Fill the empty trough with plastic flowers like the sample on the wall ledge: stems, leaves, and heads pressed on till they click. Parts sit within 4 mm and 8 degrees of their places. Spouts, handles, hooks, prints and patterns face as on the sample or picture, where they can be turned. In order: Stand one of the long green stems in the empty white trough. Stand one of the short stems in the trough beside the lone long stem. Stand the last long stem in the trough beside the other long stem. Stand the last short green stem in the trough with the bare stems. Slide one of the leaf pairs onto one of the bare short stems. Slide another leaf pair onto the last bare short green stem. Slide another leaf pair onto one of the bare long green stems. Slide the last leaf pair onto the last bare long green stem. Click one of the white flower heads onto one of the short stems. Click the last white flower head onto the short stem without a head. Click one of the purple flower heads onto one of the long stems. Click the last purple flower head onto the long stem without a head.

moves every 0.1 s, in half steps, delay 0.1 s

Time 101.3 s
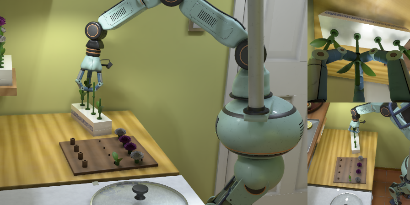C517 R438637709489599488516490402007t500486631i508505630m491506630e519533702

hold
hold
R502508499t500505498i494495495m505495497
R501500497t500500501i499500500m501500500
R499498498t500498500i502501500m499501500
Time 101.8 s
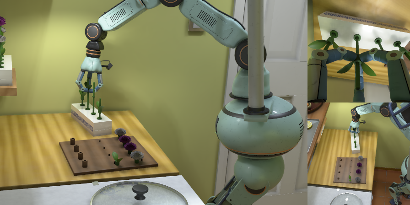C517 R439638709490599488516490402007t500486631i509505631m491506630e519533702

Rt500496500i503502500m497502500
Rt500490500i511506500m489506501
Rt500485501i516509501m483509502
Rt500491501i512506501m482509502
Rm492504501
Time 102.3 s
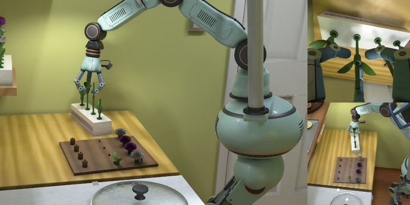C517 R438637709490599488516490402035t500473632i521513632m478513631e519533702

R501502502m499500501
R499500510
R498496517
R497486515m501499500
R498472508
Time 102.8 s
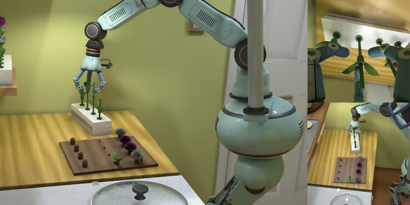C517 R438637711490599488516489402041t500472632i525514632m475515633e519534702

R500452500
R503438494
R508432482
R514438464502502499500
R521452440
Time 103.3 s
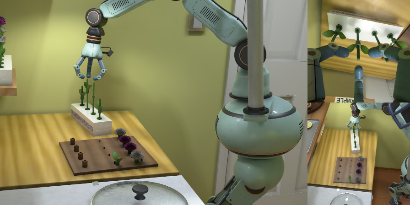C517 R439622709490599488516490402041t500472632i525514632m475514633e523527701

R529470421502502496500
R534490409502504496500
R536504401502504496500
R537514400502504496500
R538522402502504496500
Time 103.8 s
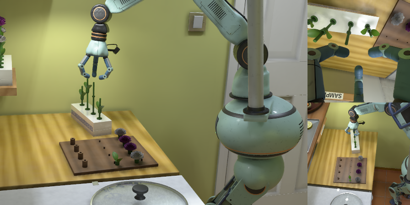C517 R448617685491599491512492401041t500472632i525514632m475514633e530517691

R537530400502504496500
R535532404502502496500
R537536403502502496500
R536538406501504497500
R534540407501504497500
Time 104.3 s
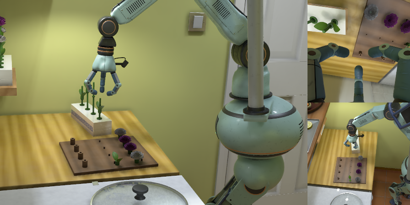C517 R458626658494600494509495400041t500472632i525514632m475514633e532515679

R534542407502504496500
R535544408
R534546407501502497500
R534546407502504496500
R534548407503504498500
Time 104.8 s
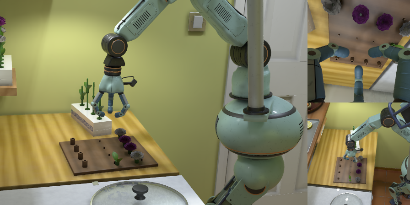C517 R468638632497600497505497400041t500472632i525514632m475514633e530520665

R535548411502504499500
R535548411501504497500
R531546418501502497500
R527542430502502499500
R520532447502502499500
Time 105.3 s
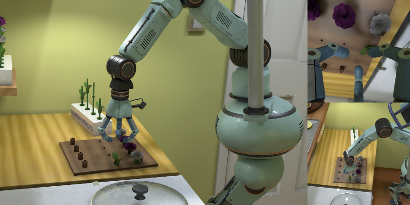C517 R477651608499600500502500400041t500472632i525514632m475514633e529529649

R512520465
R505510485
R502502496
hold
hold
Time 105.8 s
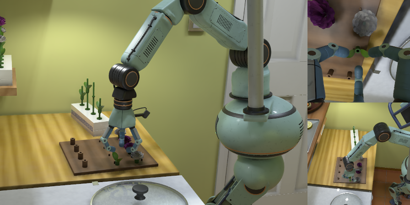C517 R479655602499600500501500400041t500472632i525514632m475514633e528534643

R498512501
R498526501499498498500
R498532501
R500532500
R499528498
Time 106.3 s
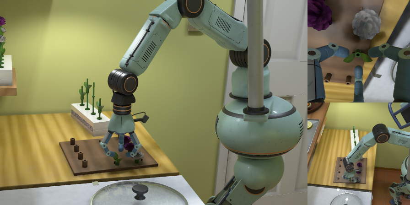C517 R479660602500600500502500400041t500472632i525514632m475514633e527537642

R496520498t500505500i496498500m504498500
R495516499
R492514498m504498500
R492516498t500503500i496498500m504498500
R495516499m504498500
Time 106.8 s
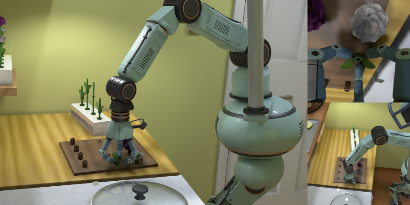C517 R477666601500600500502500400032t500476632i521512632m479512632e525541641

Rt500503500i496498500m504498500
Rt500503500i496498500m504497500
R500500500t500503500i496498500m504497500
Rt500503500i496498500m504497500
Rt500504500i496498500m504498500
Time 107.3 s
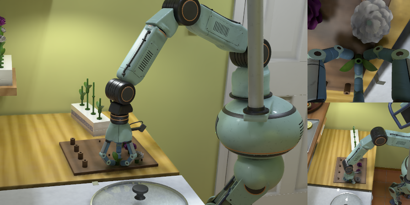C517 R477667601500600500502500400020t500481632i515509632m485508633e524543640

Rt500504500i496498500m505498500
Rt500504500i496497500m505498500
Rt500504500i496497500m505497500
Rt500501499i497498498m503498498
Rt500505495i492495493m508495492
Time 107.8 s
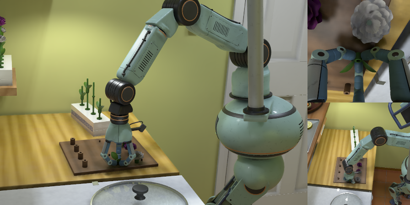C517 R477667601500600500502500400011t500485633i512507633m489506634e524543640

R500498500t500509492i487492488m513492487
R500488500t500510493i486492489m513492489
R499476503i487493490m511494492
R495460515i489493491m511494493
R489446529
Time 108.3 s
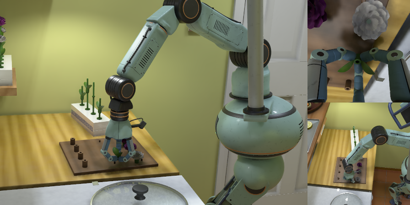C517 R477664602500600500502500400007t500486631i509506631m491505630e525541641

R483440551501502502500
R477438568499502503500
R474442579
R471448583500502500500
R471452586501502502500
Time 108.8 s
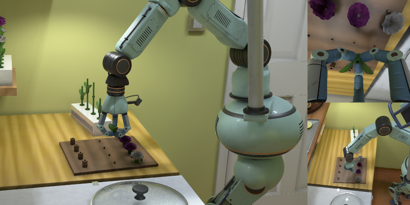C517 R471647619498600499501499400006t500486631i509506631m492505630e527529653

R472456588499502503500
R471456590
R470458589501502502500
R468460590501502502500i490492490m509494493
R469464591499502503500
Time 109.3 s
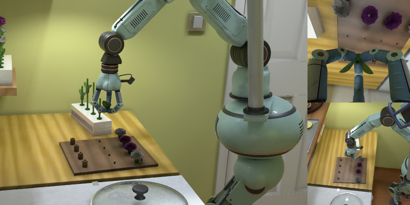C517 R463635643496600498499498400006t500486631i509506631m492505630e529520667

R467464592499502503500
R469464591499502503500
R469466591
R468466594501502502500
R468466594499502503500
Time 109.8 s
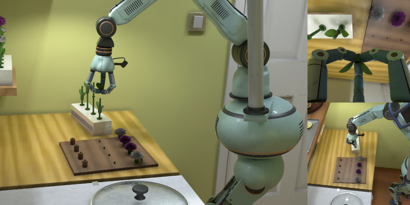C517 R454625669494600497497497400006t500486631i509505630m492504630e531517680

R470470589499502503500
R473472582
R476476571501502502500t500509494i490492492m509494495
R481482555
R488490535
